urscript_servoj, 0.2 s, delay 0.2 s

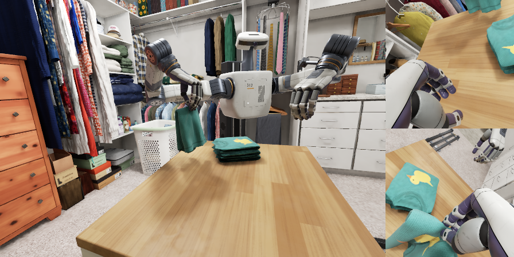R joints 113 99 -85 100 122 -95 -49, 363 -481 220, 1 0 -100, 51 86 0, 0, tips 16 41 123, 21 54 127, 3 49 126, -13 47 122, -27 49 109. L joints 98 -5 -82 51 113 -70 -37, 574 -183 185, 0 0 -100, 3 100 0, 28, tips 15 -26 124, 21 -69 126, 4 -69 125, -12 -68 121, -28 -71 109. Torso joints 554. Base. Camera 964 -697 282, -92 33 -22, 35 94 -5
servoj([1.9653, 1.7272, -1.4750, 1.7448, 2.1329, -1.6612, -0.8615]) # right
rq_move(255) # right
set_thumb([0.016, 0.041, 0.123]) # right
set_index([0.021, 0.054, 0.127]) # right
set_middle([0.003, 0.049, 0.126]) # right
set_ring([-0.013, 0.047, 0.122]) # right
set_little([-0.027, 0.049, 0.109]) # right
servoj([1.7034, -0.0941, -1.4338, 0.8853, 1.9693, -1.2224, -0.6403]) # left
rq_move(180) # left
set_thumb([0.015, -0.026, 0.124]) # left
set_index([0.021, -0.069, 0.126]) # left
set_middle([0.004, -0.069, 0.125]) # left
set_ring([-0.012, -0.068, 0.121]) # left
set_little([-0.028, -0.071, 0.109]) # left
set_torso([0.554])
set_base([0.000, 0.000, 0.0000])

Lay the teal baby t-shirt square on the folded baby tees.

servoj([1.9519, 1.7567, -1.4857, 1.8249, 2.1944, -1.6851, -0.9410]) # right
set_thumb([0.021, 0.081, 0.098]) # right
set_index([0.018, 0.025, 0.112]) # right
set_middle([0.006, 0.035, 0.117]) # right
set_ring([-0.012, 0.048, 0.121]) # right
set_ring([-0.012, -0.069, 0.121]) # left
set_little([-0.028, -0.070, 0.109]) # left
set_base([0.000, 0.000, 0.0003])
